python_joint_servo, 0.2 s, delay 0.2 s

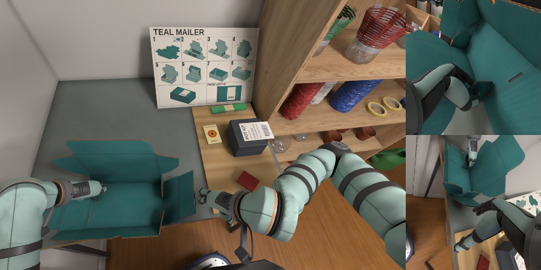R joints 53 39 -61 143 81 -127 114, 304 -59 127, -8 -8 -99, 90 43 -10, 81, tips 13 -7 104, 18 86 105, 3 87 105. L joints 29 30 -8 88 93 -98 -55, 518 220 38, 38 3 -92, 8 99 7, 0, tips 15 -29 91, 17 -41 90, 5 -38 53. Torso joints 295. Base. Camera 230 78 654, 47 -32 -82, -43 -90 11
right.servo_j([0.918, 0.681, -1.066, 2.494, 1.405, -2.221, 1.997])
right.gripper.move(0.081)
right.move_thumb(0.013, -0.007, 0.104)
right.move_index(0.018, 0.086, 0.105)
right.move_middle(0.003, 0.087, 0.105)
left.servo_j([0.515, 0.517, -0.148, 1.538, 1.622, -1.713, -0.956])
left.gripper.move(0.000)
left.move_thumb(0.015, -0.029, 0.091)
left.move_index(0.017, -0.041, 0.090)
left.move_middle(0.005, -0.038, 0.053)
torso.move(0.295)
base.move(0.000, 0.000, 0.000)

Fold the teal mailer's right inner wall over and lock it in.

right.servo_j([0.918, 0.680, -1.065, 2.493, 1.405, -2.221, 1.996])
right.move_thumb(0.013, -0.008, 0.105)
right.move_index(0.018, 0.086, 0.106)
left.servo_j([0.520, 0.514, -0.149, 1.523, 1.620, -1.711, -0.964])
left.move_thumb(0.017, -0.048, 0.079)
left.move_index(0.020, -0.027, 0.078)
